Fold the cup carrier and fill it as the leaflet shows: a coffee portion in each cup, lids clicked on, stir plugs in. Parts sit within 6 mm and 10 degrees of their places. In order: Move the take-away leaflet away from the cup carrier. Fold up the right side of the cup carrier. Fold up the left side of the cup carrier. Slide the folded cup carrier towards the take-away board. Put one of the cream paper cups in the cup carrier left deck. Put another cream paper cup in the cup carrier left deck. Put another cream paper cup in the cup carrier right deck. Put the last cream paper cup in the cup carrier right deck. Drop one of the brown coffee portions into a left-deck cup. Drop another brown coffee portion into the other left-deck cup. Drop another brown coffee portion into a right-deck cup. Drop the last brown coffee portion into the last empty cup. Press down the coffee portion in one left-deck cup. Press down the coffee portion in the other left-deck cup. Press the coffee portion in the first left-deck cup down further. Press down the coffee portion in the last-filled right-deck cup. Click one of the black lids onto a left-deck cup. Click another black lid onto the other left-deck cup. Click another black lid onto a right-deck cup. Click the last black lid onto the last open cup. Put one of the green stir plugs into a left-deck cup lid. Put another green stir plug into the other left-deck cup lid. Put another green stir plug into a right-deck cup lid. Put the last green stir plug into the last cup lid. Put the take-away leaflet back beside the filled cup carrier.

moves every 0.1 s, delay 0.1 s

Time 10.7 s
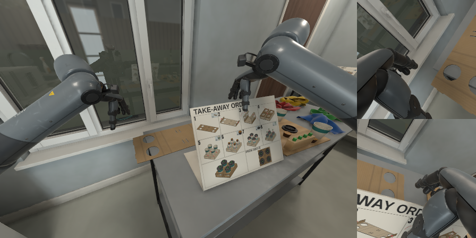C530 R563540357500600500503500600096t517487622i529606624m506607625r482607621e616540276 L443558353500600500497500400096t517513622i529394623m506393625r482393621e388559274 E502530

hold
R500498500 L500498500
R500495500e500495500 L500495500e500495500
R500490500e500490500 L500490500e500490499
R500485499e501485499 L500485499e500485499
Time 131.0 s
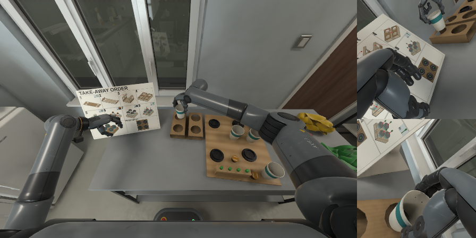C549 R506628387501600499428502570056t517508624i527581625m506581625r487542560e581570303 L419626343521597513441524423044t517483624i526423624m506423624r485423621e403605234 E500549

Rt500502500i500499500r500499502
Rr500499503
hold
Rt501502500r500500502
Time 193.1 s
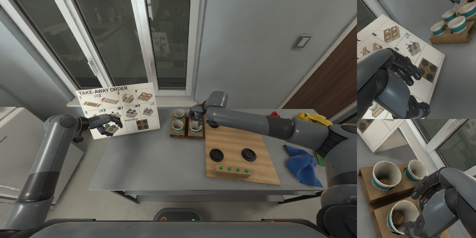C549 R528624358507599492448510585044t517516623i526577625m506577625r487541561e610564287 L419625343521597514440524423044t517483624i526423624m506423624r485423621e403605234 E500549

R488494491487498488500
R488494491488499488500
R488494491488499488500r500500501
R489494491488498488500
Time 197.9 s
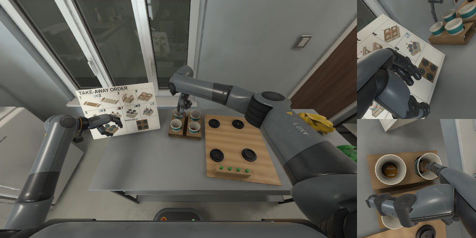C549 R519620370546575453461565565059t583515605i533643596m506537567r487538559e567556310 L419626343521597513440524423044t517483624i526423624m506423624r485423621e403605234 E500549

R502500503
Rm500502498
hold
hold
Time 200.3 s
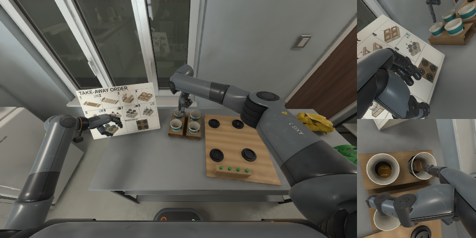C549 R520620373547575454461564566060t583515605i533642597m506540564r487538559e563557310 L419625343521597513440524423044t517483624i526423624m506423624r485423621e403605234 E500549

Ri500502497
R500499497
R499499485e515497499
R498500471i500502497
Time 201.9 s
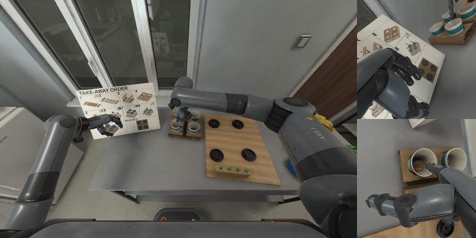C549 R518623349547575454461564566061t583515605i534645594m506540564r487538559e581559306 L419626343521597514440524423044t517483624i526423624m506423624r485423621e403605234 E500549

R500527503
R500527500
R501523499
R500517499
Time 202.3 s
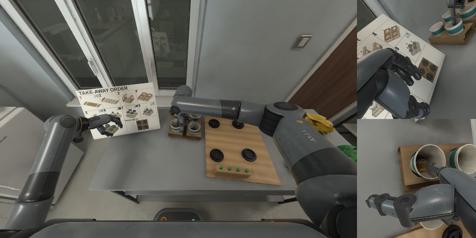C549 R518635350547575454461565565061t583515605i534645593m506540564r487538559e578564306 L419626343521597513440524423044t517483624i526423624m506423624r485423621e403605234 E500549

R500509500
R500503500
hold
hold
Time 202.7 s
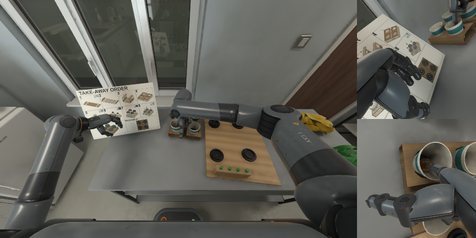C549 R518638350547575454461564566061t583515605i534645593m506540564r487538559e578565306 L419626343521597513440524423044t517483624i526423624m506423624r485423621e403605234 E500549

R500500500
R500501500
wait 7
R500501500
hold
hold
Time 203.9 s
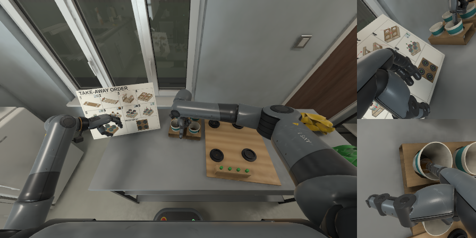C549 R518638350547576454461564566061t583515605i534645593m506540564r487538559e578565306 L419626343521597513440524423044t517483624i526423624m506423624r485423621e403605234 E500549

Ri500502497
Ri500503495
hold
R499500500i500503494
R497500499
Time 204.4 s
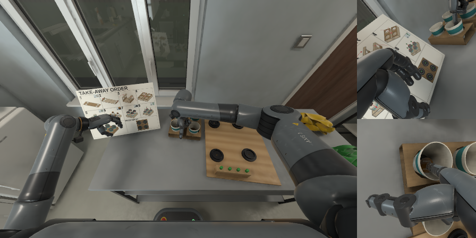C549 R518638350547576454461564566062t583515605i534646592m506540564r487538559e578565306 L419626343521597513440524423044t517483624i526423624m506423624r485423621e403605234 E500549

R495500499
R495500499i500503494
hold
hold
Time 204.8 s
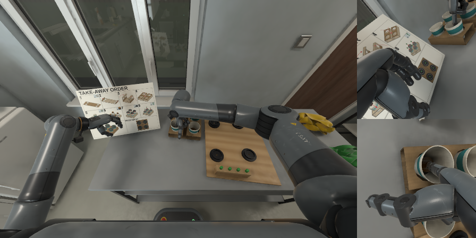C549 R516638349547575454461564566062t583515605i534648590m506540564r487538559e577566306 L419626343521597513440524423044t517483624i526423624m506423624r485423621e403605234 E500549

hold
R502500499i500500501
R503500498i500499502
Ri500498503
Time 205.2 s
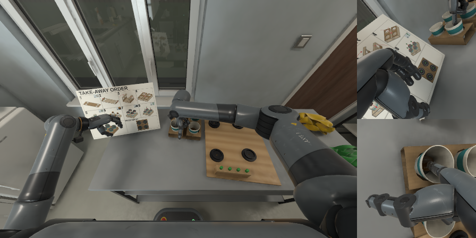C549 R517638349547576454461564566062t583515605i534648590m506540564r487538559e577566306 L419626343521597513440524423044t517483624i526423624m506423624r485423621e403605234 E500549

Ri499496505
hold
Ri500497504
Ri499495505
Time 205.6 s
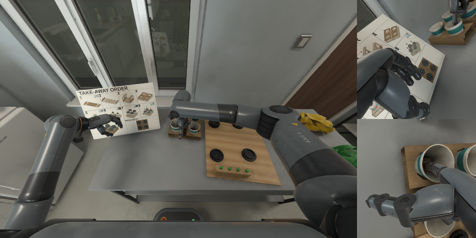C549 R517638349547576454461564566061t583515605i534644594m506540564r487538559e577566306 L419626343521597513440524423044t517483624i526423624m506423624r485423621e403605234 E500549

R500500500i499495505
R499499502i500497503
R499495502i500498502
R499488502i500501499
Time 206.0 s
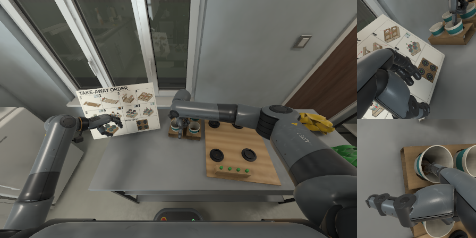C549 R516638350546576454461564566059t583515605i533640599m506540564r487538559e577566306 L419626343521597513440524423044t517483624i526423624m506423624r485423621e403605234 E500549

R498478501i500502498
R498468499
R499464499
R499469500i500501499e502484503
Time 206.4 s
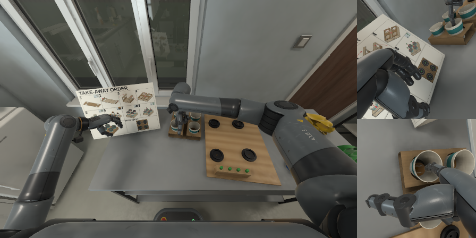C549 R516627350547576454460564566060t583515605i533642597m506540564r487538559e578562306 L419626343521597513440524423044t517483624i526423624m506423624r485423621e403605234 E500549

R499479499e502486502
R500490500e499494502
hold
hold
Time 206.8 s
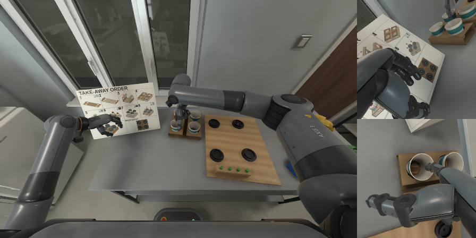C549 R515619350547576454461564566060t583515605i533643596m506540564r487538559e579557307 L419626343521597513440524423044t517483624i526423624m506423624r485423621e403605234 E500549

hold
hold
R498500498500505500500
R495500495500510500500
R492500494500514499500
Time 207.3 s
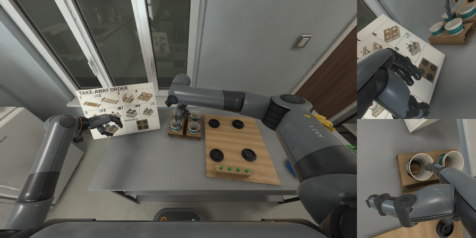C549 R514619348543575450466564568060t583515605i533643596m506540564r487538559e578557307 L419626343521597513440524423044t517483624i526423624m506423624r485423621e403605234 E500549

R491500493500516499500
R490500494500517500500
R490500494500517500500
R490500495500517500500
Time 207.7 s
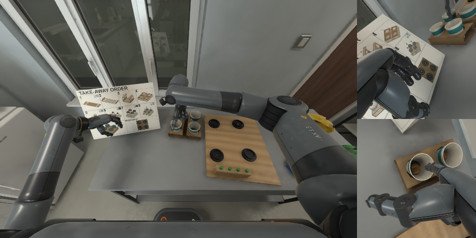C549 R510619346532575442482565574060t583515605i533643596m506540564r487538559e577558307 L419626343521597513440524423044t517483624i526423624m506423624r485423621e403605234 E500549

R489500496501518500500
R489500496501518500500
R489500497500517500500
R488500498500517500500
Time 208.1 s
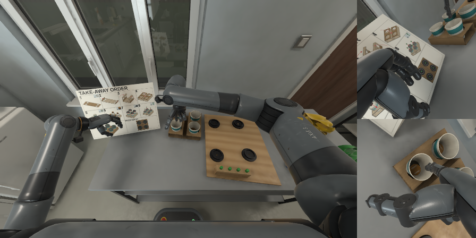C549 R505619344515576436503564577060t583515605i533643596m506540564r487538559e576560308 L419626343521597513440524423044t517483624i526423624m506423624r485423621e403605234 E500549

R488500499500517500500
R489500499500517500500e495500501
R489500500500518500500e495499501
R489500501500518500500
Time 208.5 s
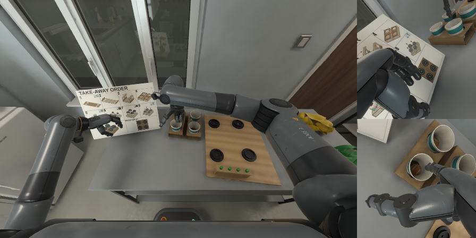C549 R499619343498575434523564573060t583515605i533643596m506540564r487538559e573561308 L419626343521597513440524423044t517483624i526423624m506423624r485423621e403605234 E500549

R489500502500517500500
R489500502500517500500
R489500503500517500500
R490500504500517500500
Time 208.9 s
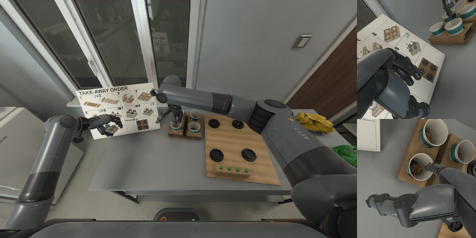C549 R493620344480575437542564564060t583515605i533643596m506540564r487538559e570562308 L419626343521597513440524423044t517483624i526423624m506423624r485423621e403605234 E500549

R490500504500517500500
R490500505500517500500
R491500506500517500500
R492500505501514500500
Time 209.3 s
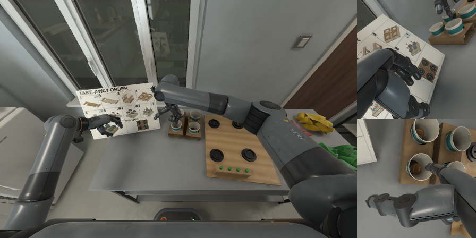C549 R488620347464575444557565551060t583515605i533643596m506540564r487538559e567564308 L419626343521597513440524423044t517483624i526423624m506423624r485423621e403605234 E500549

R495500504501510500500
hold
R499500500
R500500499500500500500
